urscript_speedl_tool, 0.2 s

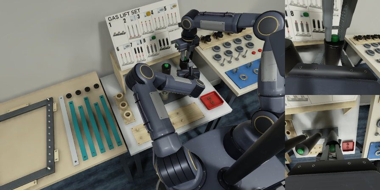R 184 747 783, -1 100 0, 92 0 39, 19. L 184 817 788, -11 29 95, 99 0 11, 49. Base. Camera 1051, -4 81 59, 100 5 0

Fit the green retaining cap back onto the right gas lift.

speedl(in_tool([0.001, 0.001, 0.011, 0.00, 0.00, 0.00]), a=5) # right
rq_move(254) # right
speedl(in_tool([0.000, 0.000, 0.000, 0.00, 0.00, 0.00]), a=5) # left
rq_move(163) # left
set_base([0.000, 0.000, 0.00])
